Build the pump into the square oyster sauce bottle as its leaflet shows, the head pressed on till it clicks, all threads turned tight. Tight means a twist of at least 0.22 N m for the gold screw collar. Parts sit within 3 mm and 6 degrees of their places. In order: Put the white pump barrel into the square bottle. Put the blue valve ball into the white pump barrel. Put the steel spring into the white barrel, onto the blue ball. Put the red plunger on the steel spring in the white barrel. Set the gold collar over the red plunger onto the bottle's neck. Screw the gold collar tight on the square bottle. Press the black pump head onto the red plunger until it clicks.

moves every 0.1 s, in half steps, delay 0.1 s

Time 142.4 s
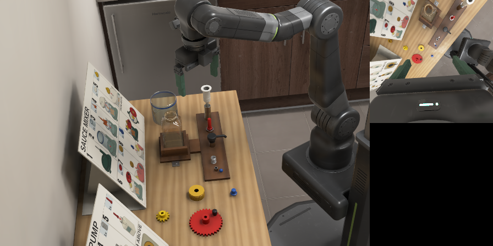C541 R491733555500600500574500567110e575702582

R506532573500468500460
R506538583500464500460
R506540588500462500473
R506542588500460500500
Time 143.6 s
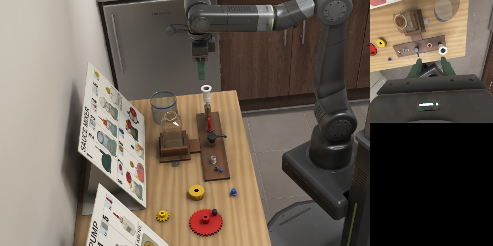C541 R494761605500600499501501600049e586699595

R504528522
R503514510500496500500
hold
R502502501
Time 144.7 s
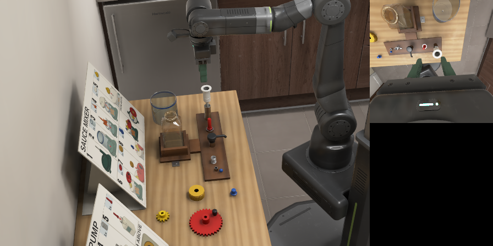C541 R494767610500600499493501600049e585699595

hold
hold
R507516515
R513534529
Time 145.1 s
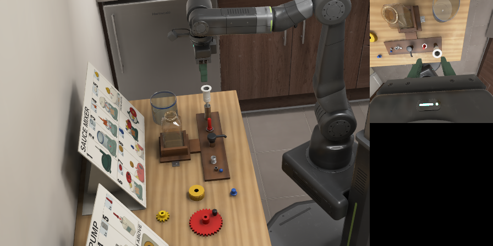C541 R494768611500600499493501600049e585699596

R513552529
R510562520
R506560509
R503548502
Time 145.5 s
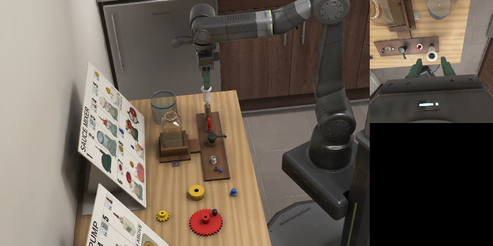C541 R496779615500600499493501600049e585699596

R502530501
R502514501
R502504501
hold
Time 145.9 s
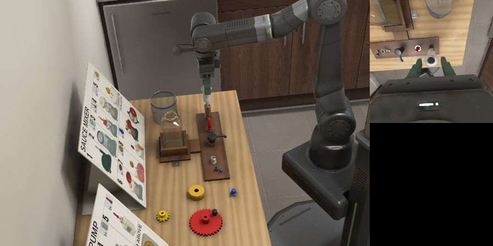C541 R496784615500600499493501600049e583699596

hold
hold
R502500501500500500482
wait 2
R503498500
hold
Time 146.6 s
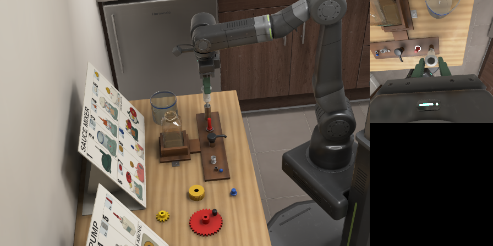C541 R496784615500600499493501600034e583699596

hold
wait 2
R502476501
R502450501
R502418501500502500500
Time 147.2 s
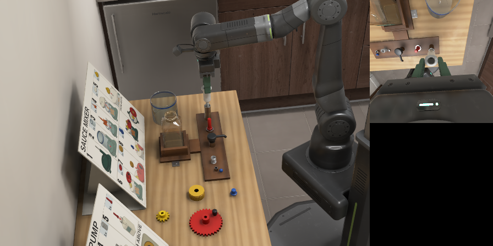C541 R496781615500600499493501600034e584699596

R500398500500504500500
R498392496500506500500
R491400489500510500500
R475408470500512500500
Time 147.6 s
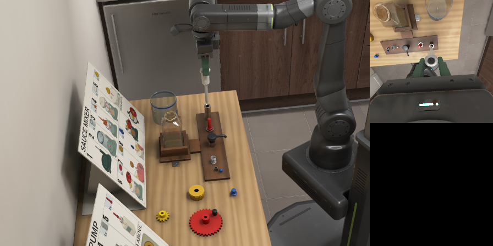C541 R496763615500600499496501600034e587699596

R457418450500514500500
R444430435500514500500
R435444426500514500500
R430458420500514500500
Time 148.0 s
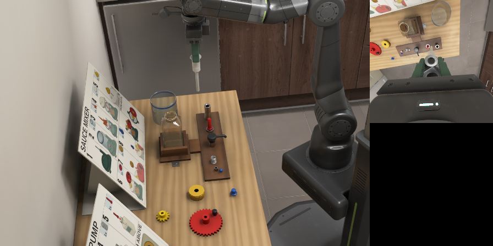C541 R488745605500600500506500600034e579700594

R429472417500514500500
R433492422498514499500
R442512431497512500500
R461536455499510502500
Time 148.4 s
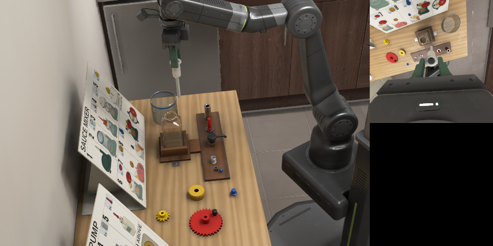C541 R471739587500600500517500599034e559706587

R482556477499510502500
R496582492500510500500
R501594498500510500500
R502584501500508500500
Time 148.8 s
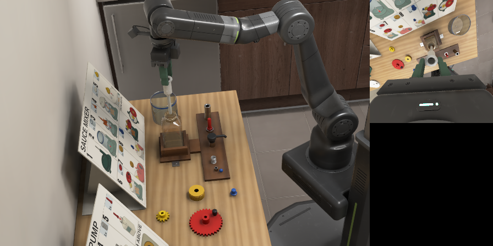C541 R467751582500600500524500597034e559707586

R502560501499506502500
R502534501
R502516501
hold
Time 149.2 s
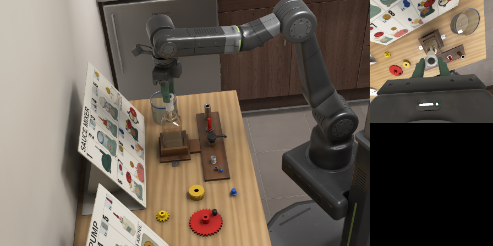C541 R467765582500600500528500596034e560706586

R502500501
hold
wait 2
R502516501
R503534500
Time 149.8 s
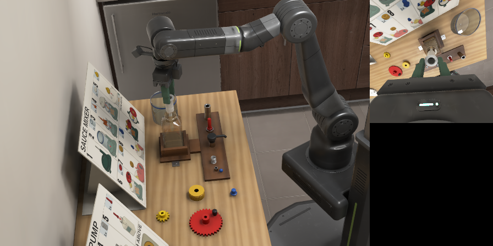C541 R467766582500600500528500596034e560706586

R504546501
R503548502
R502544501
R502536501
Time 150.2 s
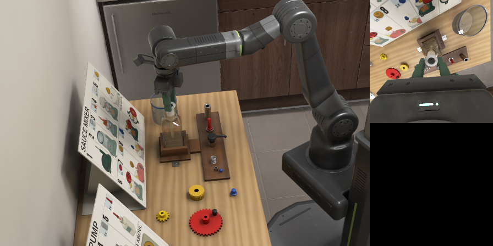C541 R467774582500600500528500596034e560706586

R502524501
R502512501
hold
hold
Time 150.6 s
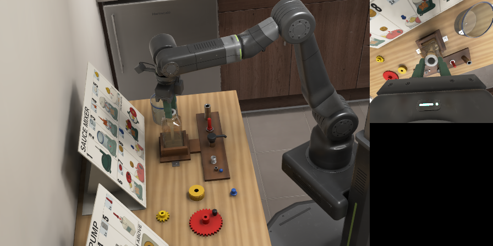C541 R467780582500600500528500596034e559707586

hold
R502498501500500500510
hold
hold
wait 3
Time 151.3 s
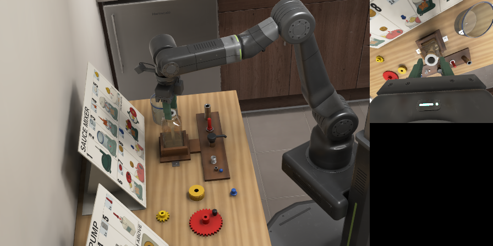C541 R467780582500600500528500596044e559707586

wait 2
R504482498500500500482
R510466493
R527468480
R545486466
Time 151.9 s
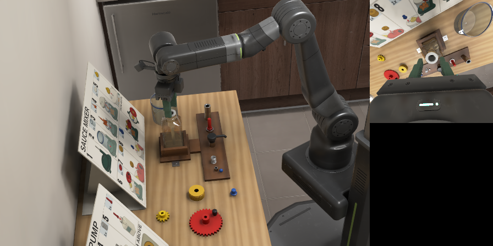C541 R468777581500600500528500596036e560706586

R562512451
R572536441
R576552439
R575560441
